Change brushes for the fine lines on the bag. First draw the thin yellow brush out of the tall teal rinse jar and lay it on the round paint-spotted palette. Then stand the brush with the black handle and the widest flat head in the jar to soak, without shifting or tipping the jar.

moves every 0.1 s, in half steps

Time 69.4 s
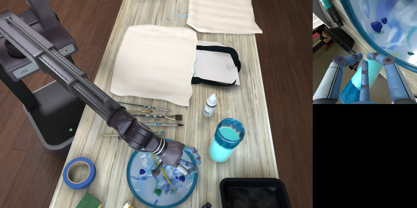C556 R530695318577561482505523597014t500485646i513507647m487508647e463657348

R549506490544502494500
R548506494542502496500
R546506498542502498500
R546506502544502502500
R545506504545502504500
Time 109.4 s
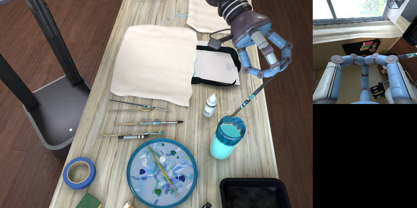C556 R561586332542528414540580545002t500492632i507502633m490506633e512569394

R498520500e498522500
R500534500e500536500
R500544500e500544500
R500556500e502550498
R500566500e502554498
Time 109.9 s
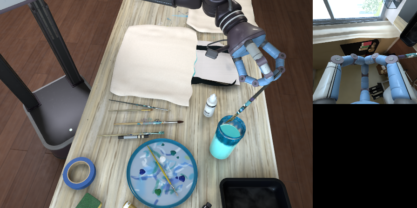C556 R560595332542529414540580545002t500492632i507502633m490506633e512576394

R500568500e502554498
R500562500e502554498
R500560500e500554498
R500558500i492499495e500554500
R500558500m507494495e500554500
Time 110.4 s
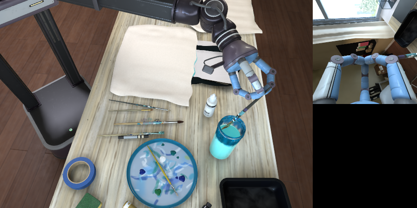C556 R561608332541530414539579546002t500492632i507503633m489506633e512589394

R500558500e500554500
R500560500e500554498
R500560500e500554498
R500560500e500554498
R500560500e500554498
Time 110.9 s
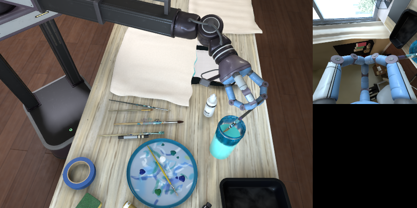C556 R561621332541530414539579546002t500492633i507503633m489506633e512601394

R500558500e500554500
R500560500e500554500
R500558500e500554500
R500560500e500554498
R500558500e500554500
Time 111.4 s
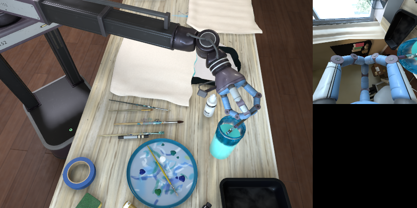C556 R561633332541530414539579546002t500492633i507503633m489506633e512614394

R500556500e500554500
R500548500e498554500
R500538500e498544502
R500524500e500528500
hold
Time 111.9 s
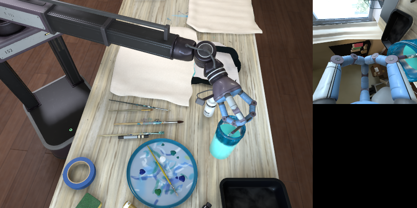C556 R561642332542528414540580545002t500492633i507503633m489506633e512625394

hold
hold
Rt500503498i495499497m505496496
Rt500501499i499500499m501499499
Rt500499500i501500500m499500500
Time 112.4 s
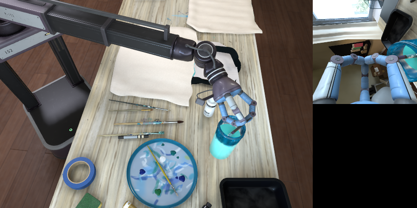C556 R561642332542528414540580545003t500492633i507503633m489507633e512625394

Rt500498500i502501500m499501500
Rt500497500i502501500m498501500
Rt500497500i503502500m497502500
Rt500491500i508505500m493504500
Ri507505500
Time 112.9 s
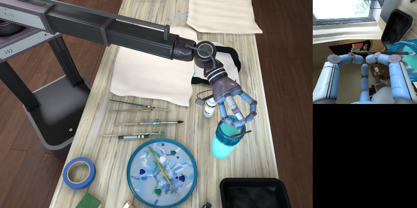C556 R561642332542528414540580545015t500485633i513506633m485509633e512625394

Rm497502500
Rm500499500
Rt500499500m501499500
Ri501501499
R498500502
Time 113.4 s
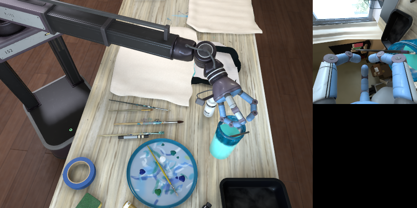C556 R561642332542528414540580545022t500481633i516509633m483510633e512625394

R493500513
R486500527
R476500548
R466500567
R457500586
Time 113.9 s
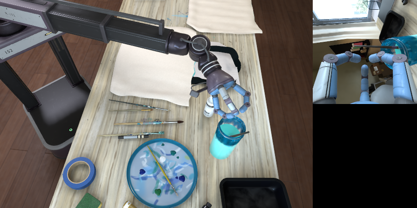C556 R556642341542528414540580545022t500481633i517509632m483509633e508625401

R454498594
R457498588
R464500569
R476500548
R486500529
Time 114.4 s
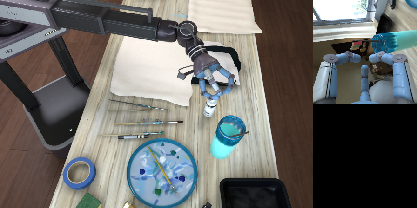C556 R548642358542528413540580545022t500481633i517509632m483509633e499625417

R493500515
hold
hold
hold
hold
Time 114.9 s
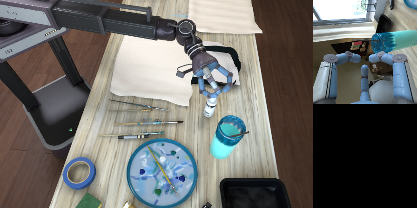C556 R547642359542528413540580545022t500481633i517509632m483509633e498625419

hold
hold
hold
hold
hold
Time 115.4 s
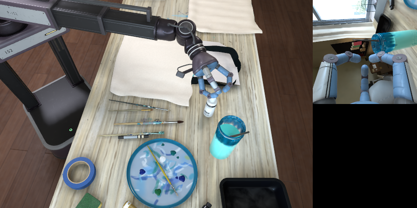C556 R547642359542528413540580545022t500481633i517509632m483509633e498625419

hold
hold
hold
hold
hold
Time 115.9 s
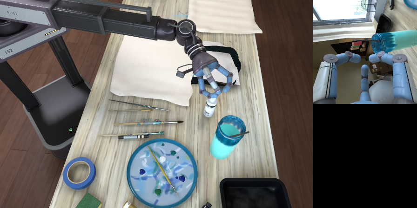C556 R547642359542528413540580545022t500481633i517509632m483509633e498625419

done
